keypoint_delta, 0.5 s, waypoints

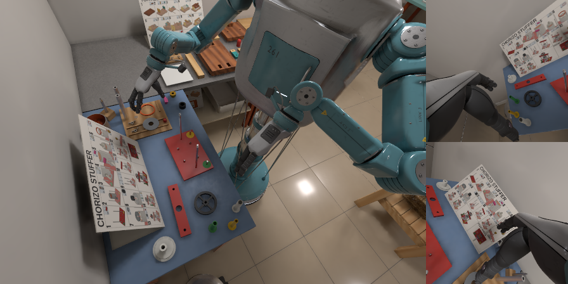R -182 570 543, 0 100 0, -70 0 -71, 96, tips 15 -12 123, 21 106 124, 4 106 125. L 165 503 285, 0 100 0, 70 0 71, 96, tips 15 12 123, 21 -106 124, 4 -106 125. Base. Camera 840, 8 83 55, 99 -10 0

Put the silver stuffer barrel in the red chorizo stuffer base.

R499625500 L500625500 B500500500
